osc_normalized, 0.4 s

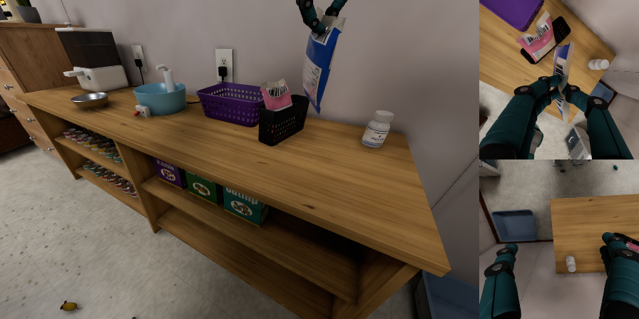R 514 -108 331, 0 0 -100, 0 100 0, 126, tips 0 -75 146, 12 74 147, -12 74 147. L 617 132 295, 32 -3 -95, 51 -84 19, 0, tips 0 8 146, 12 -5 148, -12 -2 147. Camera 168 45 276, 71 42 -56, 51 -86 0

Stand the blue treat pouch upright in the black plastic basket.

[0.000, 0.000, 0.000, 0.000, 0.000, 0.000, -1.00, 0.000, 0.000, 0.000, 0.000, 0.000, 0.000, 0.000, 0.000, 0.000, 0.336, 0.142, 0.028, 0.064, 0.080, -0.658, 1.00, 0.000, 0.000, 0.000, 0.000, 0.000, 0.000, 0.000, 0.000, 0.000]
